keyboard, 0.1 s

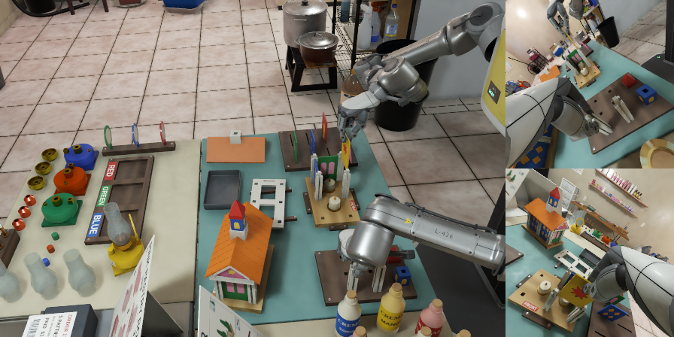R 240 800 1087, -15 98 -10, -99 -16 -7, 0, tips 18 46 133, 18 59 135, 7 49 68, -11 47 60. L 203 893 689, 0 100 0, 6 0 -100, 7, tips 16 -32 134, 17 -64 136, 7 -47 80, -11 -43 71. Base. Camera 1008, -3 64 77, 100 5 0

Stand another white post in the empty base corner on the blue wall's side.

R> f5 s2 i1 L> x7 thumb 0 -5 -1 index 1 5 -1 middle 0 0 -2 ring 0 0 -2
